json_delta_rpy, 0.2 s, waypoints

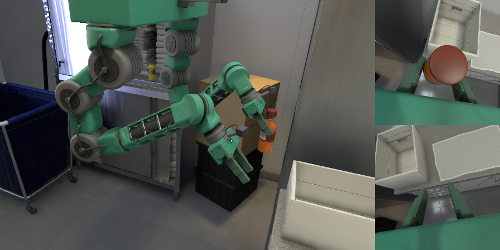R 397 -204 273, 69 0 -72, 0 -100 0, 46. L 428 85 295, 64 0 -77, 0 -100 -1, 54. Base. Camera 452 -875 729, -31 85 -43, 93 36 4

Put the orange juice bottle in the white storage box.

{"right": {"position": {"x": 0.8, "y": 0.0, "z": 0.4}}, "left": {"position": {"x": 43.8, "y": -14.8, "z": 1.0}, "rotation": {"roll": 0.0, "pitch": -0.1, "yaw": 0.0}, "grip": 0.48}, "base": {"forward": 0.0, "left": -0.2, "turn_left": 0.0}}
